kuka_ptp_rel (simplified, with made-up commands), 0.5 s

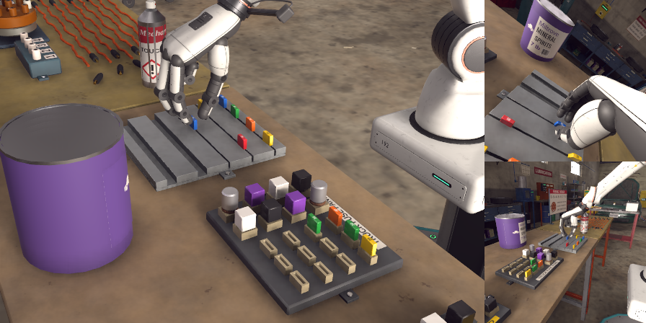R joints 26 2 123 36 26 -66, 575 -169 36, 6 -1 -100, 100 -4 6, 16, tips 22 48 177, 34 85 178, 9 85 178, -14 57 94, -30 55 84. Torso joints 372. Base. Camera 1001 733 532, -43 -74 -52, -87 50 2

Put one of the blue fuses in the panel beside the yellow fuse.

PTP_REL {A1 0.05, A2 1.00, A3 0.45, A4 2.88, A5 -1.17, A6 -2.50}
GRIP(3.1)
SET_thumb({thumb_x 0.1, thumb_y 6.2, thumb_z 0.3})
SET_index({index_x 0.2, index_y -8.7, index_z -1.0})
SET_middle({middle_x -0.1, middle_y -5.2, middle_z -0.1})
